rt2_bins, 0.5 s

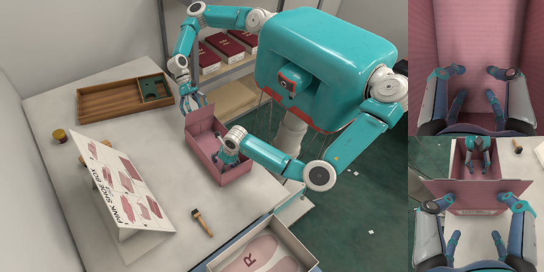R 367 -264 128, 5 71 -71, 68 -54 -50, 95, tips 0 -54 123, 54 0 123, 0 54 123, -53 0 123. L 389 -29 20, -1 -23 -97, -74 -65 16, 55, tips 0 34 123, 34 0 123, 0 -34 123, -34 0 123. Base. Camera 829 448 927, -38 -54 -75, -81 58 0

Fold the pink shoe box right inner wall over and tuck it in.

0 130 157 116 109 129 128 63 128 128 128 128 128 128 128 128 128 128 128 128 128 128 128 128 128 128 125 128 128 128 128 128 128 128 128 128 128 128 128 128 128 128
